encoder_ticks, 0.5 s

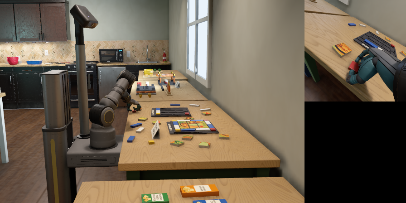R joints -48 47 52 85 -86 61 128, 210 557 5, -5 37 -93, 99 13 0, 18, tips 14 18 91, 14 61 92, 5 36 62. Torso joints 453. Base. Camera 256 -1534 476, 4 98 -19, 100 -4 -1
1506,2588,2638,3021,1064,2743,3506,18,14,18,91,14,61,92,5,36,62,453,0,0,2048

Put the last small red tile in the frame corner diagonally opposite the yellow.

1505,2591,2635,3022,1061,2740,3510,5,15,25,91,15,54,92,5,36,62,453,0,0,2048
